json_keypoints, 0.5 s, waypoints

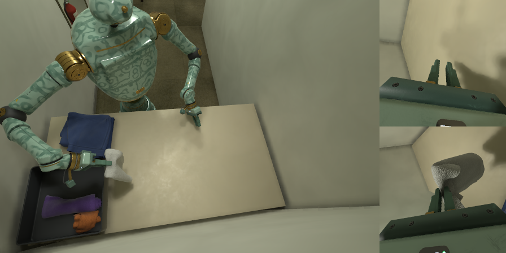R 446 -375 326, 43 63 -65, -38 -53 -76, 8. L 502 172 84, 74 -14 -66, -67 1 -74, 16. Base. Camera 782 -304 1186, -25 35 -90, 67 73 10
{"right": {"points": [393.8, -450.6, 403.3, 451.2, -367.9, 336.5, 440.6, -382.8, 314.9]}, "left": {"points": [413.9, 189.0, 162.9, 490.2, 171.9, 70.1, 514.4, 171.7, 97.1]}, "base": [0.0, 0.0, 0.000]}

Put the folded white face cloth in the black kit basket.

{"right": {"points": [383.2, -468.1, 419.7, 440.4, -385.9, 352.3, 430.5, -399.8, 332.1]}, "left": {"points": [413.5, 188.9, 163.3, 489.8, 171.8, 70.4, 514.0, 171.5, 97.4]}}
